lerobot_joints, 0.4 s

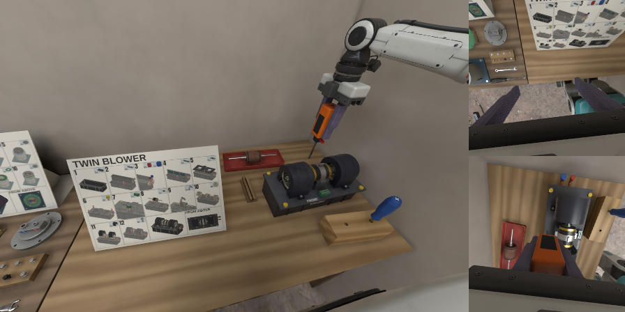R joints 118 56 -112 73 105 -96 109, 516 -421 270, 0 2 -100, -100 5 0, 42. L joints 149 65 -113 112 -56 110 -132, 330 320 387, 0 0 -100, 0 -100 0, 128. Torso joints 406. Base. Camera 151 -21 562, 72 -19 -67, -25 -97 0
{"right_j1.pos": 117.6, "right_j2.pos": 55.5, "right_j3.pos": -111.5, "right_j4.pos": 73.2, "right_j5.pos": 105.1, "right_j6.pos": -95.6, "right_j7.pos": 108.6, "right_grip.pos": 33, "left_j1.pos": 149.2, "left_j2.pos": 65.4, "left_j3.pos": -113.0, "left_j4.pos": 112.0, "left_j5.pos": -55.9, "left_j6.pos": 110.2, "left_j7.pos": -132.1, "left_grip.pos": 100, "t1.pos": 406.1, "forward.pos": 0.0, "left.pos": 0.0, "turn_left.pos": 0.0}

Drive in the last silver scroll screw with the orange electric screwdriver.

{"right_j1.pos": 118.4, "right_j2.pos": 60.5, "right_j3.pos": -113.6, "right_j4.pos": 67.8, "right_j5.pos": 102.6, "right_j6.pos": -96.2, "right_j7.pos": 98.2, "right_grip.pos": 25, "left_j1.pos": 149.2, "left_j2.pos": 65.6, "left_j3.pos": -113.1, "left_j4.pos": 112.1, "left_j5.pos": -56.0, "left_j6.pos": 110.2, "left_j7.pos": -132.1, "left_grip.pos": 100, "t1.pos": 406.5, "forward.pos": 0.0, "left.pos": 0.0, "turn_left.pos": 0.0}
